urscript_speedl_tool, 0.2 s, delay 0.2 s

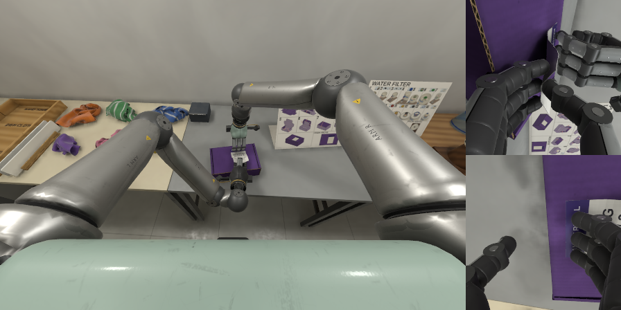R 20 631 505, -6 99 10, 13 10 -99, 59, tips 0 -39 145, 23 37 147, 0 37 147, -23 37 146. L 35 624 375, 9 43 90, -2 -90 43, 0, tips 0 7 145, 23 -3 146, 0 -7 148, -23 -7 146. Base. Head 0 56. Camera 1551, 0 83 56, 100 0 0

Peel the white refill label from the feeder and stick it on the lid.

speedl(in_tool([0.000, 0.000, 0.000, 0.00, 0.00, 0.00]), a=5) # right
rq_move(137) # right
set_thumb([0.000, 0.000, 0.000]) # right
set_index([0.000, 0.000, 0.000]) # right
set_middle([0.000, 0.000, 0.000]) # right
set_ring([0.000, 0.000, 0.000]) # right
speedl(in_tool([0.000, 0.000, 0.000, 0.00, 0.00, 0.00]), a=5) # left
rq_move(255) # left
set_thumb([0.000, 0.000, 0.000]) # left
set_index([0.000, 0.000, 0.000]) # left
set_middle([0.000, 0.000, 0.000]) # left
set_ring([0.000, 0.000, 0.000]) # left
set_base([0.000, 0.000, 0.00])
set_head([0.00, 0.00])
